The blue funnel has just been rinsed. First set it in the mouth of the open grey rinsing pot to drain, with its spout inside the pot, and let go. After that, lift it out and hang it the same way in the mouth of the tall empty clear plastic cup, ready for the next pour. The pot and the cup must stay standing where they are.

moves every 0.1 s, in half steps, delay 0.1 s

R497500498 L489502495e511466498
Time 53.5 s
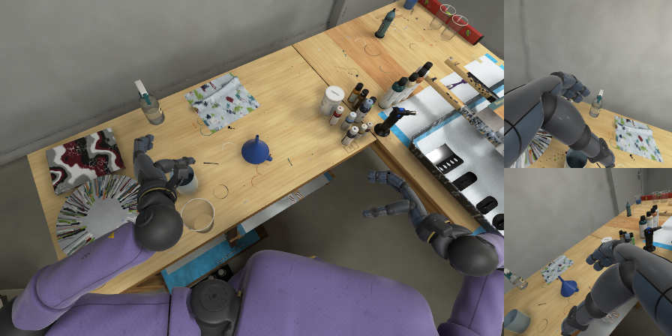C566 R575638288418551528538510592082t517489604i526592607m507592607e658659251 L460624309531561573591504458083t517511604i526408607m507408607e406630228

R495496497 L487498494
R495484494e515496479 L487488491e510458500
R493470495e517480473 L489474492e507448507
R495458497501500498500e516468470 L489462492e508432506
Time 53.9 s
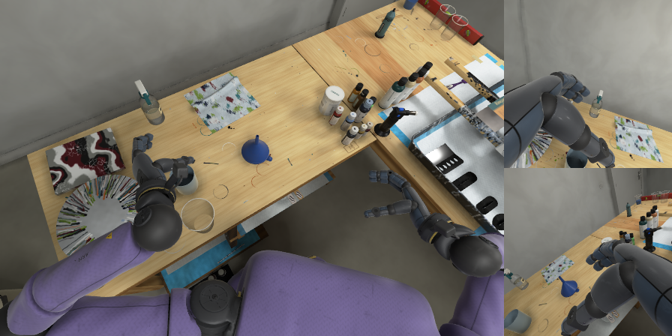C566 R575635288418551527537511592082t517489604i526592607m507592607e658657250 L459622309531561573591504458083t517511604i526408607m507408607e406628226

R495450497e512466472 L489456492e509426504
R495450497e511464474 L489452495501500498500e510422502
R494452498500500500500e511466474 L490454498e512420501
R496458499e514472473 L491460496e512424501
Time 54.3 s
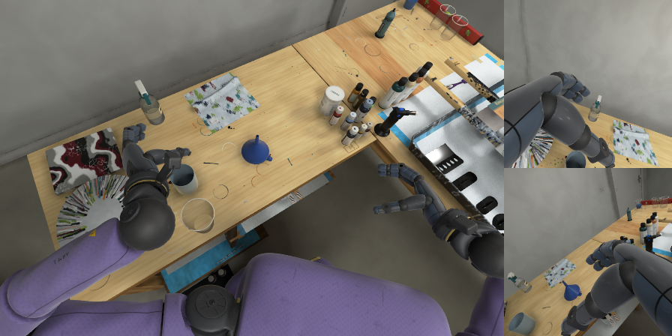C566 R575625287419551528538510592082t517489604i526592607m507592607e659646247 L459611308531561573591504458083t517511604i526408607m507408607e406618226

R497462498e513476475 L489464495e510428502
R495462497e513476475 L489466495e510428502
R494456498e512470476 L489460495e512422501
R496458499e512472476 L489460495e512422501
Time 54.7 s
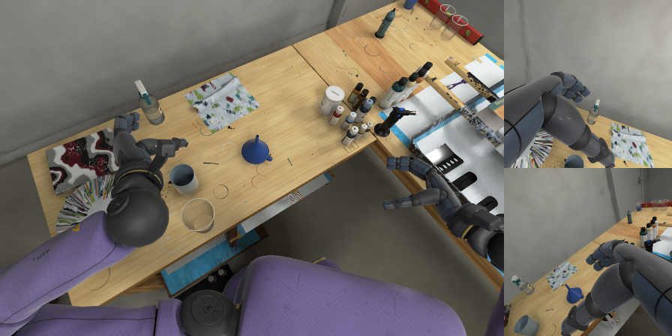C566 R575616287419551528538510592082t517489604i526592607m507592607e659637245 L459602308531561573591504458083t517511604i526408607m507408607e406608225

R496458499e512472476 L488460496e513422502
R496460499e512472476 L490462498e512424504
R496460499e512472476 L491464496e512424504
R497460498e512472476 L489464495e512422504
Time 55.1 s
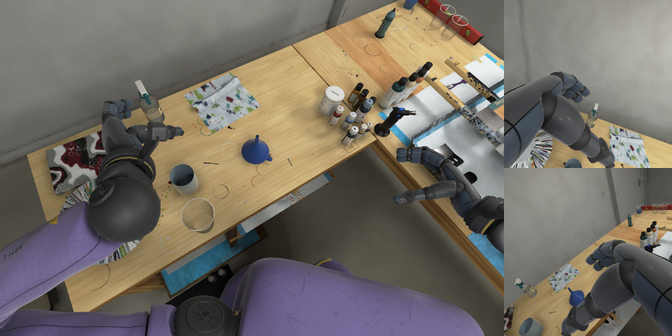C566 R575607288419551528538510592082t517489604i526592607m507592607e659627242 L459593309531561573591504458083t517511604i526408607m507408607e405598225

R495466497e512474476 L489468495500498500500e511426505
R494476498e513482478 L488478496e510436507
L490492498e510454507
R496498499
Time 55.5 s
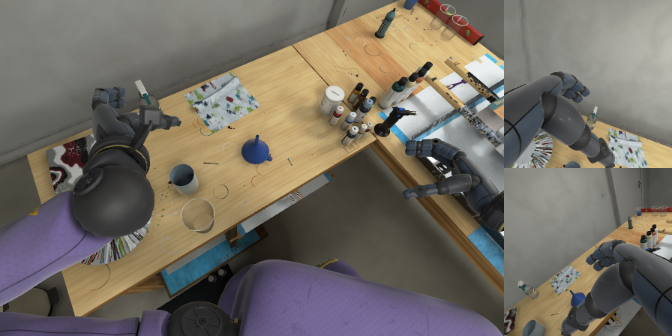C566 R575600288419551528538510592082t517489604i526592607m507592607e659619240 L459586309531561573591504458083t517511604i526408607m507408607e405589226

hold
hold
hold
hold
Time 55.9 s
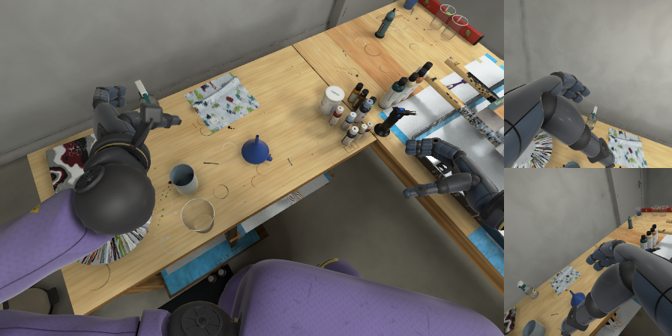C566 R575600288419551528538510592082t517489604i526592607m507592607e659619240 L459586309531561573591504458083t517511604i526408607m507408607e405589226

hold
L487500498503500500500
L487494505507502497500
L485490511509502494500
L483486517512502494500e508476506
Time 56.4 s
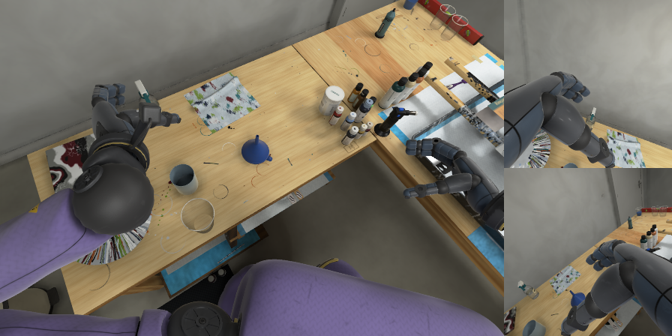C566 R575600288419551528538510592082t517489604i526592607m507592607e659619240 L459586310532559574590504458083t517511604i526408607m507408607e405590227

L481482523517504493500e508480506
L479476527520504492500e507482507
L477474530522506493500e506486509
L474472533525506493500e505490511
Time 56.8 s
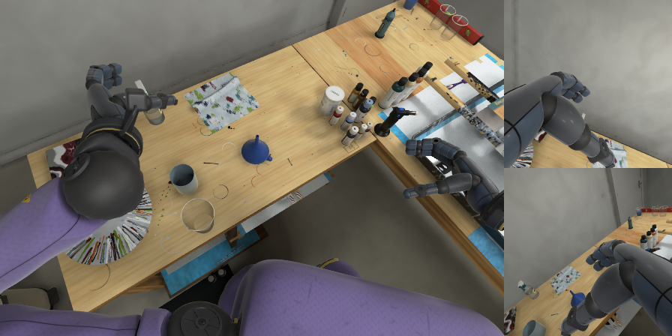C566 R575600288419551528538510592082t517489604i526592607m507592607e659619240 L458581316537549579589505455083t517511604i526408607m507408607e404593228

L472470537527506492500e504492512
L469470537531506495500e505492513
L468472539531506497500e502496514
L466474538533508499500e503502519
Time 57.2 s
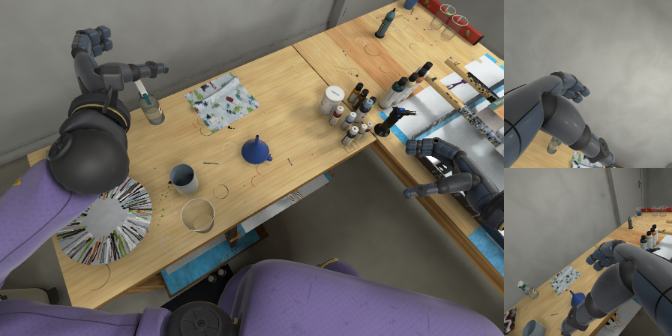C566 R575600288419551528538510592082t517489604i526592607m507592607e659619240 L455573326543531585587510452083t517511604i526408607m507408607e403596230

L469478537533508501500e502512528
L470480535534508504500e503524541
L475490536531510507500
L478498536531510512500
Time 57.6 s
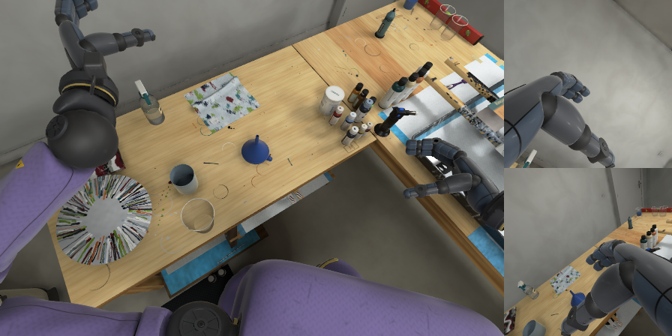C566 R575600288419551528538510592082t517489604i526592607m507592607e659619240 L451566337548510587584523451083t517511604i526408607m507408607e403599232

L485508536530508516500
L493518534531508519500
L499530533528510522500
L506544533523510526500
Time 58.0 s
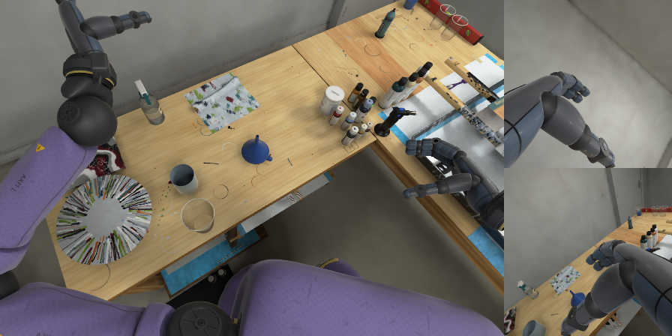C566 R575600288419551528538510592082t517489604i526592607m507592607e659619240 L450566347554497584577543452083t517511604i526408607m507408607e404605238

L533596547510516527500e532630583
L530568533518512534500
L530560526520512538500e540592565
L546570525513514541500e540560558
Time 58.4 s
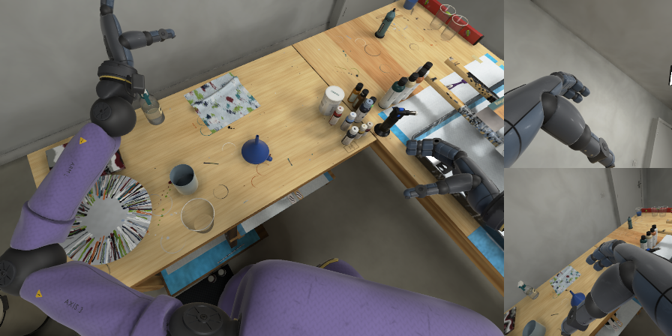C566 R575600288419551528538510592082t517489604i526592607m507592607e659619240 L457578357562500578560565453083t517511604i526408607m507408607e408624250

L563600529506518543500e543556554
L567608530503518544500e544548553
R494500498 L571616528499520543500
L573622522496520544500
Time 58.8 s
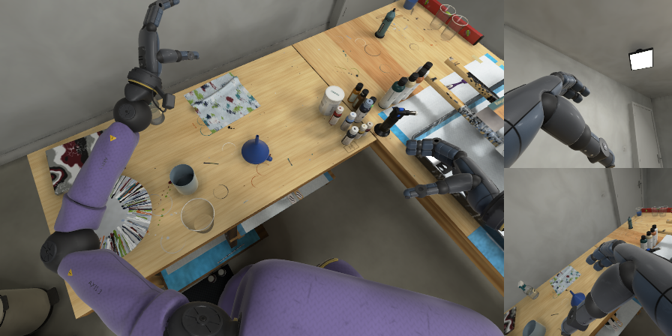C566 R575600288419551528538510592082t517489604i526592607m507592607e659619240 L470597364569516570529582452083t517511604i526408607m507408607e414635258

L570626515495520545500e545530544
L567630508492520546500e548530543
L563630505489520544500e549526542
L556626500487520542500e548522539
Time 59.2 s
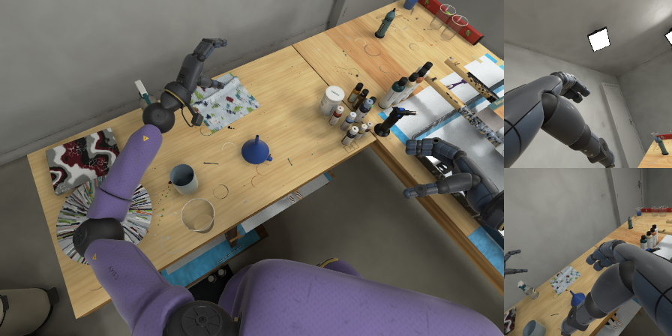C566 R575600288419551528538510592082t517489604i526592607m507592607e659619240 L487625367569543558492584447083t517511604i526408607m507408607e422643264

L552622495487518542500e550522537
L545616492490516539500e548522536
L535608488489516536500e547520533
L529598486489516534500e547518530
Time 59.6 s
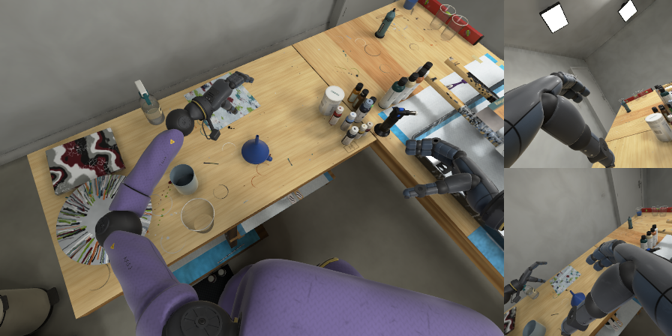C566 R575600288419551528538510592082t517489604i526592607m507592607e659619240 L500652367559568544459572443083t517511604i526408607m507408607e429648269

L525584486490514532500e545514529
L519576484490512528500e543514525
L512564486493510524500e542512524
L509554487493508520500e538510522
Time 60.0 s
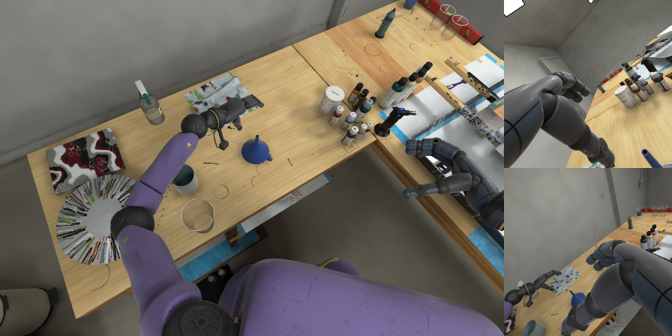C566 R575600288419551528538510592082t517489604i526592607m507592607e659619240 L506672363545584532438554444083t517511604i526408607m507408607e434651272

L506544487494506515500e535508520
L504530491496504512500e531506519
L500518493497502508500e529506518
L498508496
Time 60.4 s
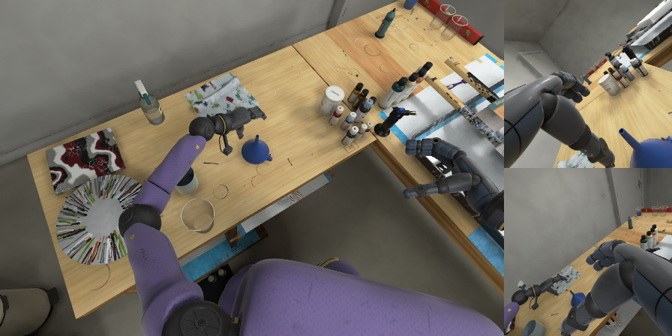C566 R575600288419551528538510592082t517489604i526592607m507592607e659619240 L507682361535590526428544445083t517511604i526408607m507408607e437653273

L497502498500500500500
hold
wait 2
L495500497
L493500495
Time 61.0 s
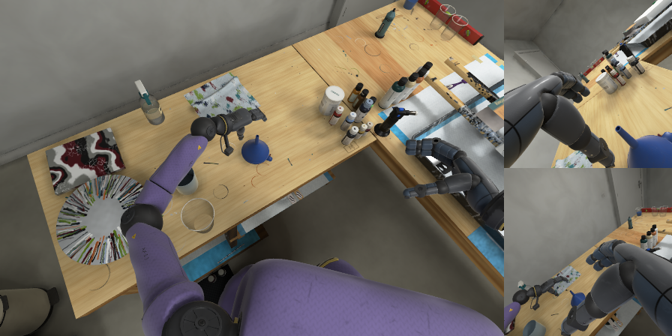C566 R575600288419551528538510592082t517489604i526592607m507592607e659619240 L508683361534591525428542445083t517511604i526408607m507408607e438653273

L492502494
hold
hold
hold
L501508498t500490501i500511500m500511500
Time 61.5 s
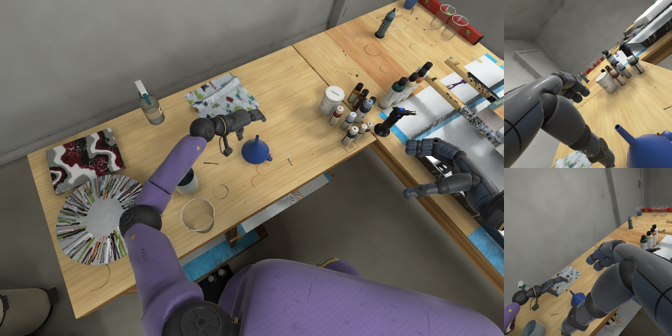C566 R575600288419551528538510592082t517489604i526592607m507592607e659619240 L507683361534591525428542445083t517511604i526408607m507408607e437653273

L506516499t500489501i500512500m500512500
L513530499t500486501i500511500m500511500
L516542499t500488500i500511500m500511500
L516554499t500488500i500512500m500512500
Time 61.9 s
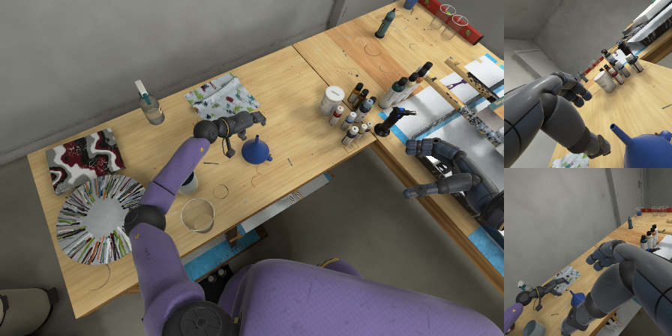C566 R575600288419551528538510592082t517489604i526592607m507592607e659619240 L510687361534591525428542445062t517498606i526420607m507420607e439655273

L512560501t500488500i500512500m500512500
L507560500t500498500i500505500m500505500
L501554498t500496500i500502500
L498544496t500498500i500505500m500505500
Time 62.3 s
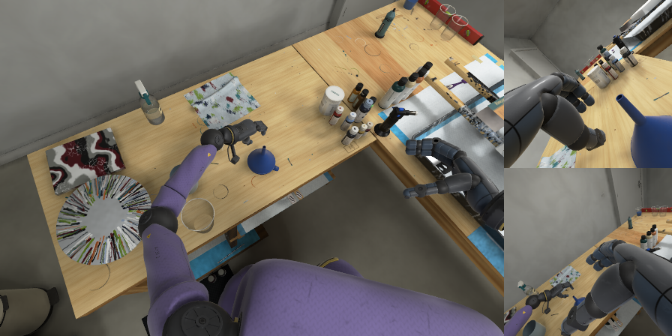C566 R575600288419551528538510592082t517489604i526592607m507592607e659619240 L512700361534591525427542446040t517488606i526432607m507432607e445660273

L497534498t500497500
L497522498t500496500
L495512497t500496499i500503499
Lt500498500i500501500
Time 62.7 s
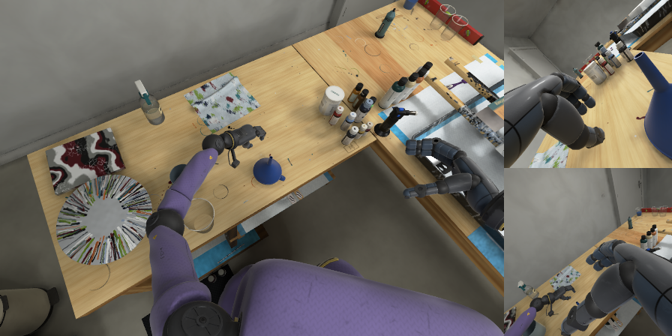C566 R575600288419551528538510592082t517489604i526592607m507592607e659619240 L512707361534591525427542446031t517483606i526437607m507437607e449663272

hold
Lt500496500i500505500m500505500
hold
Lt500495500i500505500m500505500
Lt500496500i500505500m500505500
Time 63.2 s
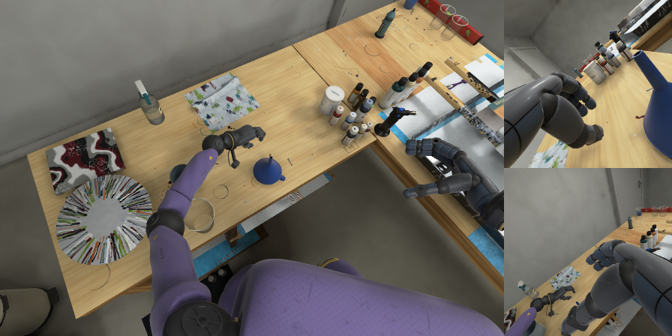C566 R575600288419551528538510592082t517489604i526592607m507592607e659619240 L512707361534591525427542446024t517480605i526441607m507441607e449663272

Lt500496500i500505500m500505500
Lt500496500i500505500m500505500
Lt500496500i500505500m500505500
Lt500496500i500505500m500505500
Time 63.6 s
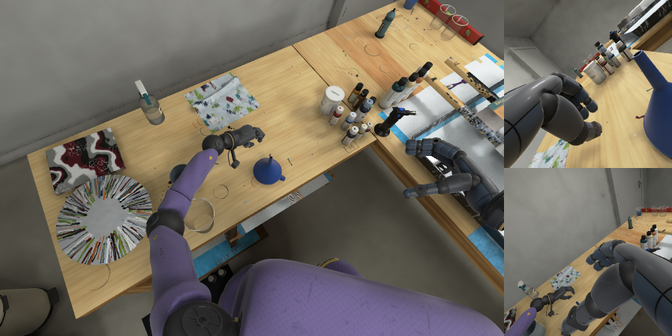C566 R575600288419551528538510592082t517489604i526592607m507592607e659619240 L512707361534591525427542446013t517476606i526447607m507447607e449663272

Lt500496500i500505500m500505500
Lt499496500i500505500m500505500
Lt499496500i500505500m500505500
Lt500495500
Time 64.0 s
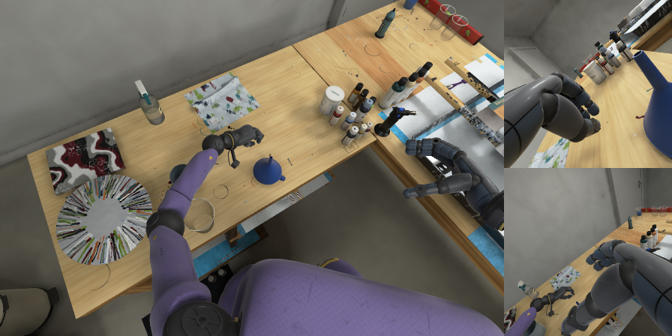C566 R575600288419551528538510592082t517489604i526592607m507592607e659619240 L512707361534591525427542446003t517471606i526453607m507453607e449663272

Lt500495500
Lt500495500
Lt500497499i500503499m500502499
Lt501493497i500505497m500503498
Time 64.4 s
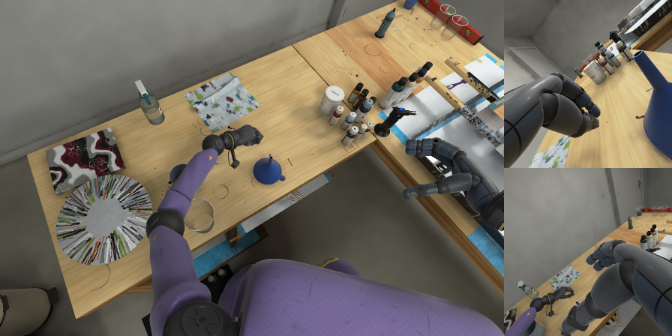C566 R575600288419551528538510592082t517489604i526592607m507592607e659619240 L512707361534591525427542446000t517466606i526456607m507456607e449663272

Lt501494498i500504498
Lt500497499i500502499m500501500
R494502498499500502500t500505501i500494500m500494500 L498500496t500498499
R493510503499500504500t500511501i500488500m500488500 L501492488500504500500t500504500i500495501m500494501
R492522511499500509500t500511501i500488500m500488500 L502482477500510500500t500516501i500486501m500484501
R490538522496500517500t500513500i500488500m500488500 L504470463500518500500t500524501i500476500m500474501
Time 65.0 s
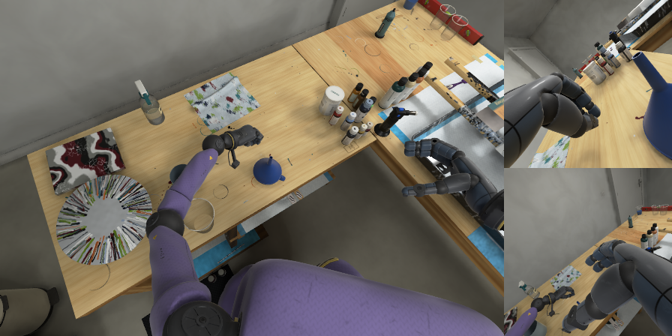C566 R575601288418550528537511592076t517494605i526586607m507586607e659620240 L513706360534591525427542446000t517466605i526456607m507456607e448663272

R488554531494502525500t500512500i500488500m500488500 L507458451500526500500m500481499
R485568538495502531500t500512500i500488500m500488500 L512446440501532498500t500512499i500487499m500487499
R484576540494502533500t500504500i500498500m500499500 L512442435501534498500
R485574538494502530500t501513499i500493499m500497499 L510446436500532500500
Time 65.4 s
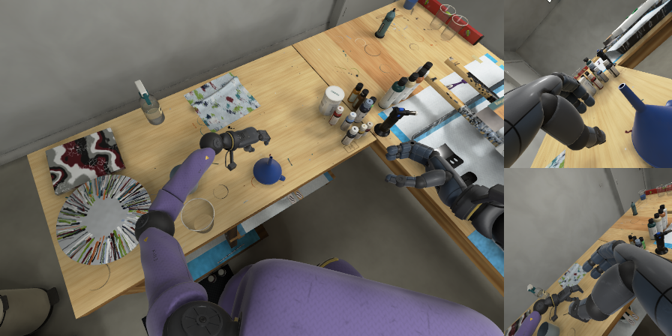C566 R573611295410535527535520591046t517509606i526571607m507571607e659634237 L515697351538591519419542460041t517488606i526432607m507432607e442661270

R486564534495502528500t500503500i500495500m500495500 L509452445500528500500
R487546525497502522500t500503500i500495500m500495500 L507464459500522500500
R490530515498500513500t500508499i500493499m500496500 L504476473500514500500
R494514505t500499500i500499500m500499500 L500490486500508500500
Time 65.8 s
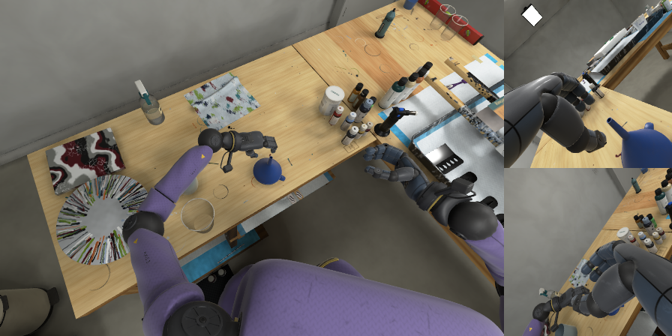C566 R571624303405517527531531590034t517516605i526566607m507566607e655649233 L518687340541591511412542478045t517490605i526429607m507429607e437657270

Rt500498500
hold
Ri500501500m500501500
R494500498500500500500
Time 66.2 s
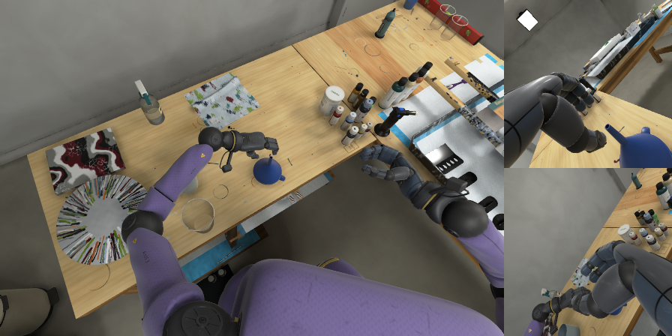C566 R570626304405515527530532590033t517516605i526565606m507565606e655651232 L518686338541591509411542481045t517490605i526429607m507429607e437657270

hold
L498506499
L506514502
L515526503498500499500
L518540505
L517554504
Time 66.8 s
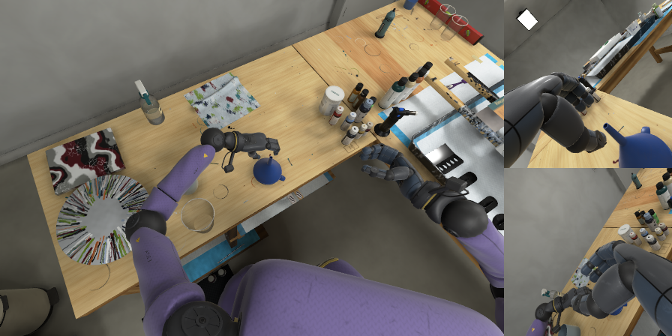C566 R570626304405515527530532590033t517516605i526565606m507565606e655651232 L520689339541591509411542481045t517490605i526429607m507429607e440658271

R493500495 L512564504501498498500
R493500495 L506560502t500494500i500505500m500505500
L501550498
L497538498i500505500m500505500
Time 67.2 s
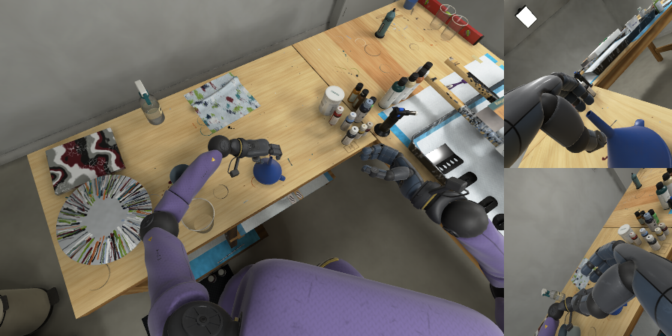C566 R570626304405515527530532590033t517516605i526565606m507565606e655651232 L524701340542590509412543481043t517489605i526430607m507430607e446663271

L495524497t500499500i500501500m500501500
L497510498t500496499i500504499m500502499
L497502498t500498500i500503500m500503500
Lt500497500i500503500m500502500
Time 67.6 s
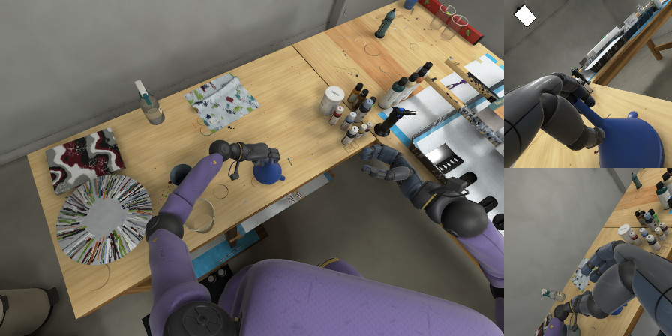C566 R570626304405515527530532590033t517516605i526565606m507565606e655651232 L524707340542590509412543481034t517484605i526435607m507435607e448665270

Lt500497500i500504500m500504500
Lt500496500i500505500m500505500
Li500505500m500505500
Lt500497500i500505500m500505500
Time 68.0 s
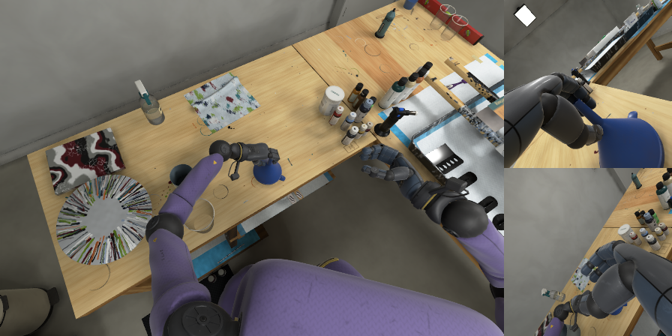C566 R570626304405515527530532590033t517516605i526565606m507565606e655651232 L524707340542590509412543481024t517480605i526441606m507441606e448665270

Lt500497500i500505500m500505500
Lt500497500i500505500m500505500
Lt500497500i500505500m500505500
Lt500497500i500505500m500505500
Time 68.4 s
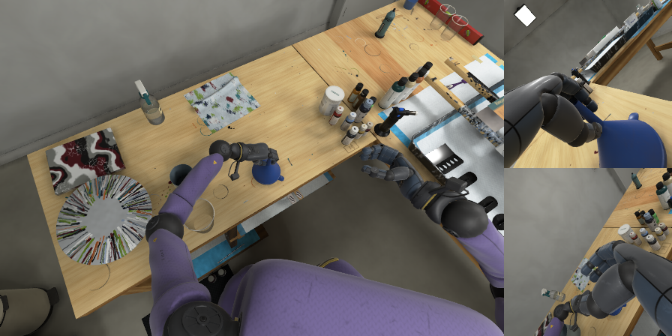C566 R570626304405515527530532590033t517516605i526565606m507565606e655651232 L524707340542590509412543481015t517477605i526446607m507446607e448665270

Lt500499500i500501500m500501500
Lt500494499i500503498m500501499
Lt501489497i500506497m500502498
Lt501488496i500507496m500504498
Lt501488497i500509497m500505499
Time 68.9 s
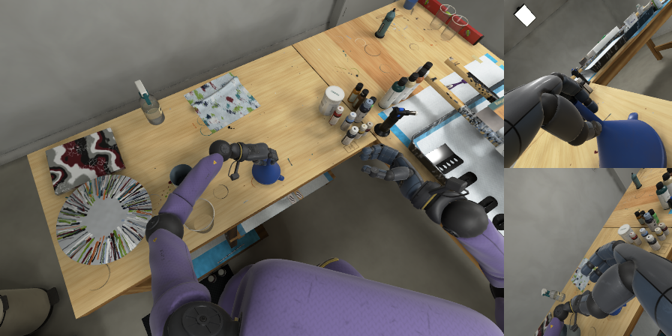C566 R570626304405515527530532590033t517516605i526565606m507565606e655651232 L524707340542590509412543481011t517475605i526448606m507448606e448665270

hold
hold
Lm500505498
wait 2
R500506497499500504500 L497492498
R505512496499500509500 L497482498
R513522495497502515500 L498464499501498496500
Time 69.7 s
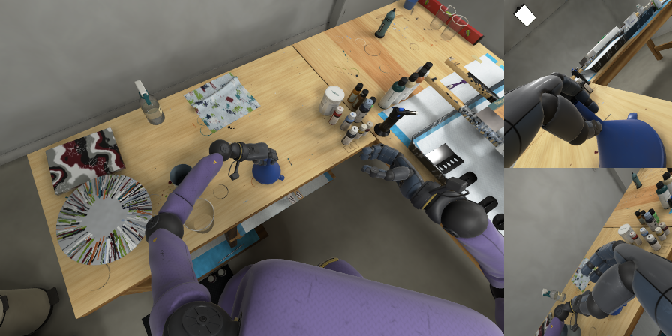C566 R571627304405514527530533590033t517516605i526565606m507565606e655651231 L524706340542591509412543481010t517475605i526449607m507449607e448665270

R518532495495502521500 L502450501501496491500
R517542500495502528500 L504434505502492487500
R517550504494502533500 L505422511504488481500
R509558511494502533500 L507416515504484473500
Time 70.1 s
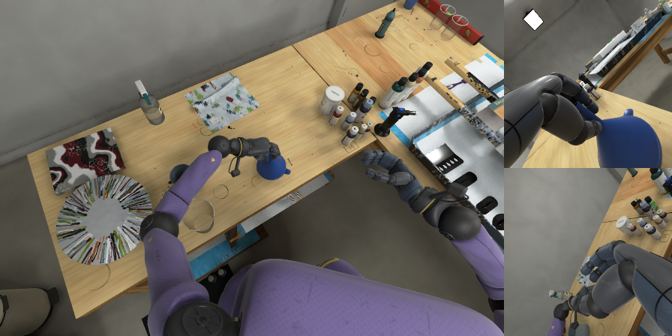C566 R576634304404496528524541588033t517516605i526565606m507565606e656661220 L525693342548587512416549477010t518475605i526449606m507449606e444662270

R502562521494502533500 L510414517503482471500
R490566532494502533500 L510414517503482471500e523506509
R480570539494502533500 L510414517505482472500
R467572543495500531500 L511418515505484472500
